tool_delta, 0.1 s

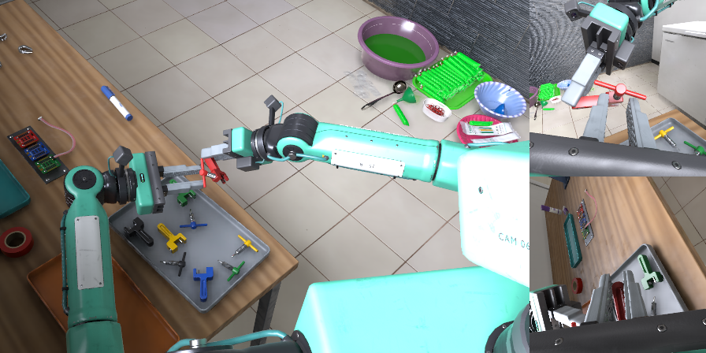R -32 822 721, -79 57 23, 61 71 35, 14. L -57 808 647, 94 12 31, 28 23 -93, 22. Camera 964, 8 77 63, 100 -10 0

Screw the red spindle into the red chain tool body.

R500499500500500500487 L516502482502476484500
